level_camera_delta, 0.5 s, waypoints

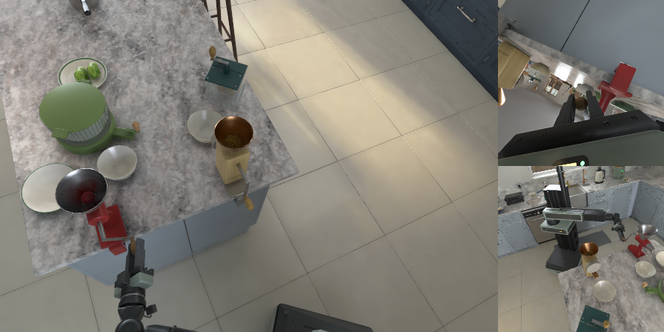R -246 1027 250, -15 30 94, -71 63 -31, 25. Camera 1097, 8 88 46, 100 -9 0

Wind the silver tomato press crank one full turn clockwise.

R445522474471498564497
